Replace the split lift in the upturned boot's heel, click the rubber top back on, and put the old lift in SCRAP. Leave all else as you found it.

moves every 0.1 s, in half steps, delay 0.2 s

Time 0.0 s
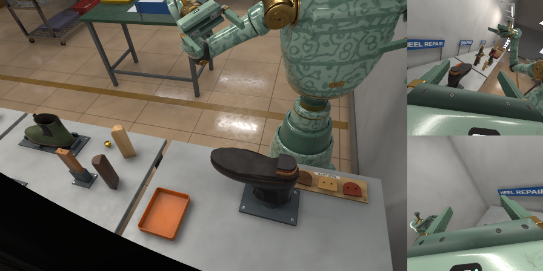C547 R502575394547507412414526456110e482633481 L609602393402506483483489598110e684659437

hold
B500498499
B502493497
R498500501 L498500501 B503486494
B504478491
B506471487
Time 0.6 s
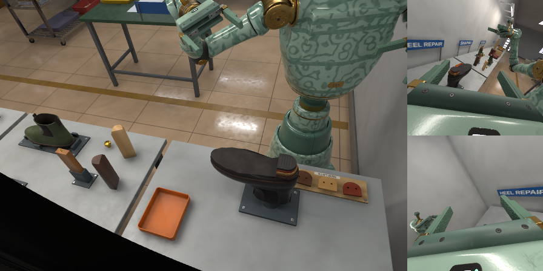C547 R500575394546507412414526457110e481633481 L607602393401506484483489598110e683659436

B507465485
B508459482
B509454480
B510451479
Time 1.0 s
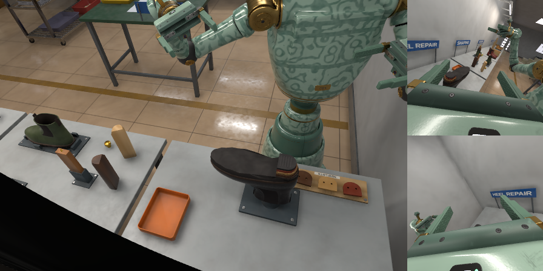C547 R483575395543507410412526460110e469633483 L590602390401506488487489599110e669659431

B510448478
B510445476
B511443475
B511443476
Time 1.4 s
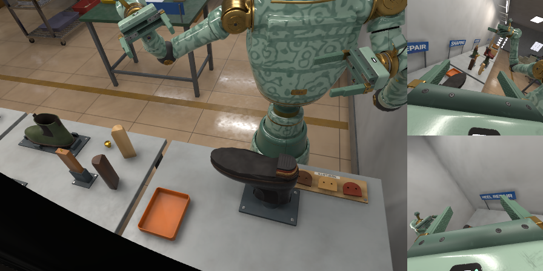C547 R455575399537507407410526466110e448633487 L561602386400506495494489599110e644659422

B510444476
B510446477
B510449478
B509452479
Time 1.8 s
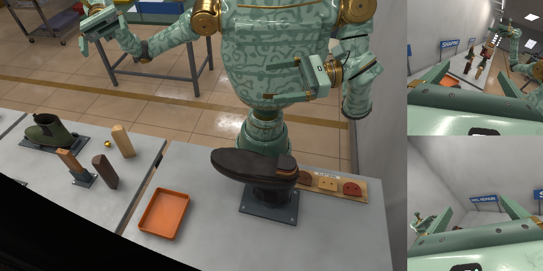C547 R423575406530507405407526473110e423633494 L528602385400506502501489599110e614659415

B509456481
B508462483
B506468486
B505474489
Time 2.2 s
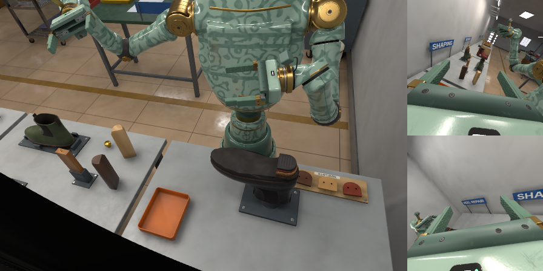C547 R398575413524507403406526478110e402633501 L501602386401507508507489599110e588659410

B504480492
B503488495
hold
hold
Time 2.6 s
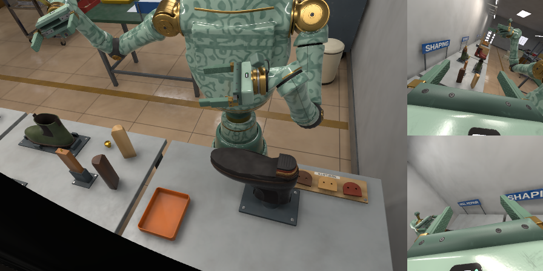C547 R385575417521507402405526481110e391633506 L487602387401507511510489599110e573659408

hold
hold
hold
hold
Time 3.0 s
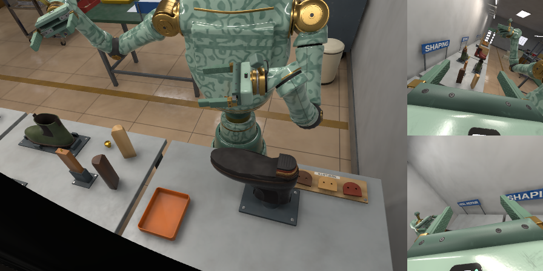C547 R385575417521507402405526481110e390633506 L488602387401506511511489599110e572659408

hold
E502501
E518506
E548515
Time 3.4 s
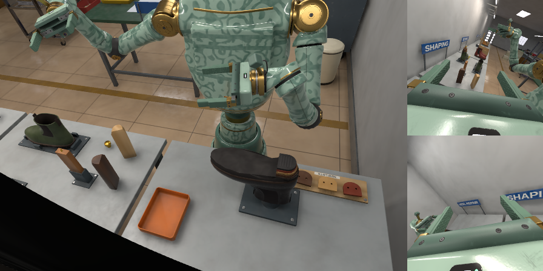C547 R385575417521507402405526482110e390633506 L488602387401506511511489599110e572659408

E582525
E609533
E620537
E614535
